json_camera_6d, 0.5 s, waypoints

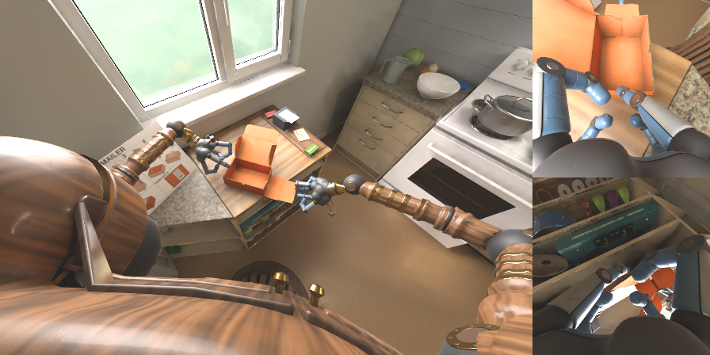R 174 93 921, -64 23 74, -70 -56 -43, 15, tips 0 0 179, 34 0 133, 0 34 132, -34 0 132. L -198 -61 911, 71 55 43, 23 40 -89, 15, tips 0 0 179, 35 0 132, 0 -35 132, -34 0 132. Base. Camera 817, 0 -54 -84
{"right": {"position": [0.174, 0.093, 0.921], "rotation": [-0.316, 0.796, -0.517, -0.705, -0.562, -0.434], "gripper": 0.015, "thumb": [0.000, 0.000, 0.179], "index": [0.034, 0.000, 0.133], "middle": [0.000, 0.034, 0.132], "ring": [-0.034, 0.000, 0.132]}, "left": {"position": [-0.198, -0.061, 0.911], "rotation": [0.666, -0.729, -0.160, 0.226, 0.401, -0.887], "gripper": 0.015, "thumb": [0.000, 0.000, 0.179], "index": [0.035, 0.000, 0.132], "middle": [0.000, -0.035, 0.132], "ring": [-0.034, 0.000, 0.132]}, "base": [0.000, 0.000, 0.000]}

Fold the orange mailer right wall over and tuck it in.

{"right": {"position": [0.128, 0.059, 0.895], "rotation": [-0.328, 0.794, -0.511, -0.705, -0.566, -0.427], "gripper": 0.015, "thumb": [0.000, 0.000, 0.178], "index": [0.034, 0.000, 0.133], "middle": [0.000, 0.034, 0.132], "ring": [-0.034, 0.000, 0.132]}, "left": {"position": [-0.197, -0.057, 0.918], "rotation": [0.670, -0.726, -0.154, 0.230, 0.400, -0.887], "gripper": 0.011, "thumb": [0.000, -0.004, 0.177], "index": [0.035, 0.000, 0.132], "middle": [0.000, -0.034, 0.132], "ring": [-0.034, 0.000, 0.132]}, "base": [0.000, 0.000, 0.000]}
